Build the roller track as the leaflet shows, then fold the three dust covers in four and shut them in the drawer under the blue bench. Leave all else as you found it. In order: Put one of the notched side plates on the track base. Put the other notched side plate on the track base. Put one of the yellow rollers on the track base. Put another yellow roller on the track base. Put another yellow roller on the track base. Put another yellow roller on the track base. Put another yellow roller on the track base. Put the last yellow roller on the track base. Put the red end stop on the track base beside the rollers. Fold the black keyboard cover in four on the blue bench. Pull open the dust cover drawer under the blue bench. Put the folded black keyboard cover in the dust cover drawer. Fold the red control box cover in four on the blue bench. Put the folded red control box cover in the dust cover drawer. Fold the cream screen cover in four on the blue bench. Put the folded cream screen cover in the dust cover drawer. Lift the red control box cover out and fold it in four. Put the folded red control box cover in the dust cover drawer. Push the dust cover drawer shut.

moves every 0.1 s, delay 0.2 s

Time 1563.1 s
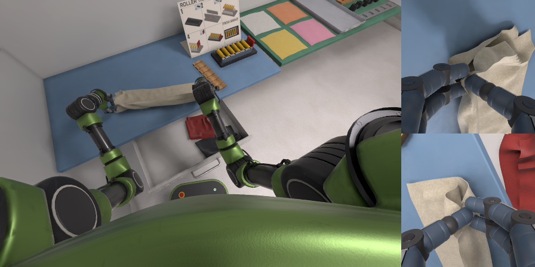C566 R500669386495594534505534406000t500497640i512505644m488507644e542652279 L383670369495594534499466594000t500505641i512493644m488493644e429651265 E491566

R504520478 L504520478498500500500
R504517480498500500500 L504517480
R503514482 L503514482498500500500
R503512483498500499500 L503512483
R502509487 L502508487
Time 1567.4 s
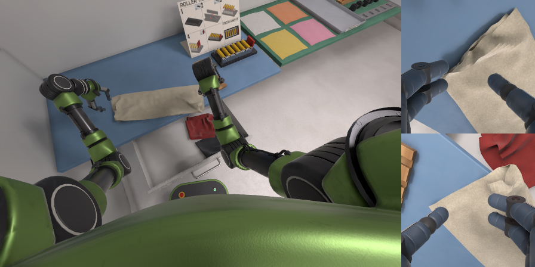C566 R508656390493599513465510407043t500469646i512530647m488530647e537642296 L379656366495599510542493590043t500531646i512471647m488470646e419639280 E491566

R501498499
hold
L501499500501501500500
R499499500501505502500 L503498499502506503500
R498498500503510504500 L505497498504512506500
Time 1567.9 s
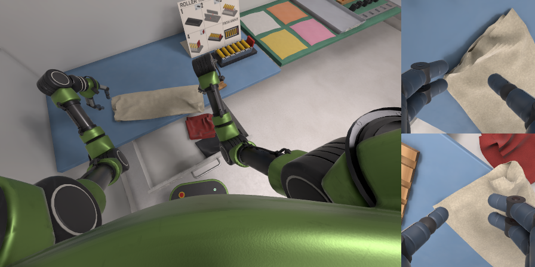C566 R508655391493599512463509408043t500469646i512530647m488530647e537641298 L379655367495599509545494589044t500531646i512470647m488470646e418638282 E491566

R496497499504514506500 L507496497505517508500
R496497499504516507500 L508496497506519509500
R495497500504517507500 L509496496507520509500
R495497500504518507500 L508497497507520510500
R495496500504518507500 L508496497507520510500
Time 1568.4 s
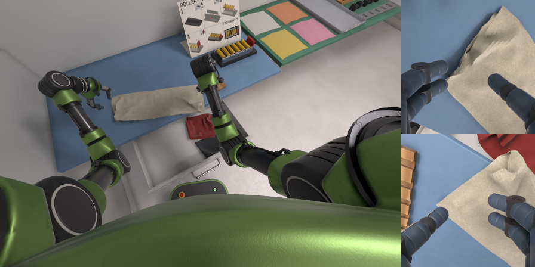C566 R505657393490598517451510413043t500469646i512530647m488530647e534644298 L379657368490598515558494581044t500531646i512470647m488470646e417642281 E491566

R495496500504517507500 L508497497506520510500
R495496500504517507500 L508496497506520509500
R495497500504517507500 L508497496506520510500
R495497500504517508500 L508497496506520511500
R495498500505518510500 L508498496506519512500
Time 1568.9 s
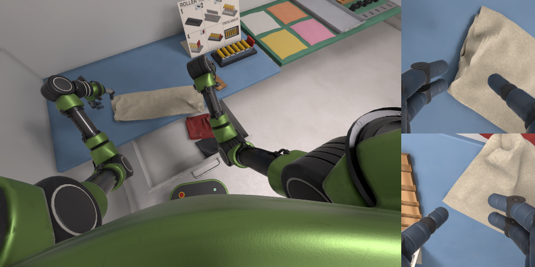C566 R504653392485596525432508428043t500469646i512530647m488530647e535641297 L383653366483595527578496562044t500531646i512470647m488470646e422642276 E491566

R495498500505518512500 L509498497506518513500
R495499499505518513500 L509499496506518515500
R495499499506518514500 L509499496506518516500
R494500499506518515500 L509499496506517516500
R494500500506518515500 L509500497507517516500
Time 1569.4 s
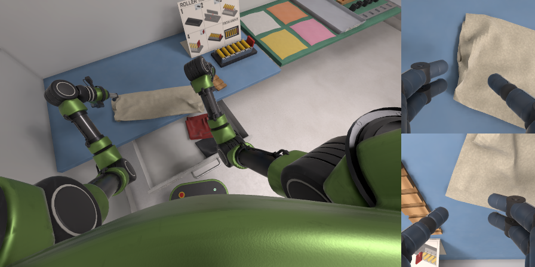C566 R502652393480592535416502446043t500469646i512530647m488530647e534641296 L386652365476588540591506540044t500531646i512470647m488470646e425644273 E491566

R494500500506518515500 L509500497506517516500
R495500500506518515500 L509500497506517517500
R495500500506518515500 L509500496506517517500
R495500500504517515500 L509500496505516517500
R494501499503516516500 L509500496503516517500
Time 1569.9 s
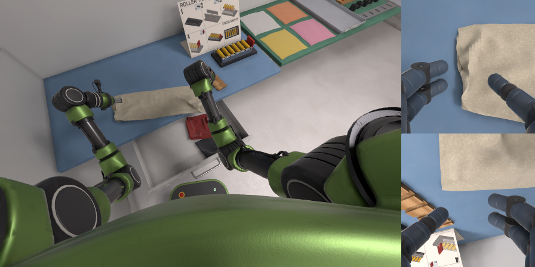C566 R499652393472583548406487468043t500469646i512530647m488530647e535643293 L389652365469578554595525520044t500531646i512470647m488470646e429647267 E491566

R494500500502516517500 L509499497501515517500
R494500500502515517500 L509500497500514518500
R494500500501515518500 L509500497500513518500
R494500500501515518500 L509500497500513518500
R494500500501515518500 L509500496499513518500
